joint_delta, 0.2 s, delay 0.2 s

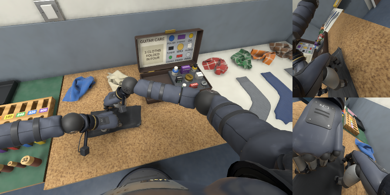R joints 54 11 -78 79 65 -52 -17, 486 113 16, 0 0 -100, 19 98 0, 27, tips 15 18 124, 15 76 126, 6 43 74, -10 40 66, -21 39 59. L joints 62 56 -103 121 44 -29 -3, 389 114 18, 24 0 -97, -16 99 -4, 27, tips 15 -18 124, 15 -76 126, 6 -44 74, -10 -40 66, -21 -39 59. Torso joints 746. Base. Head -8 55. Camera 122 -10 626, 57 -8 -82, -14 -99 0

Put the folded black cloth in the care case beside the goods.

R502500491494507509498501t500500500i500501500m500500500r500500500l500500500 L495497499493496506499501t500500500i500500500m500500500r500500500l500500500 E499500
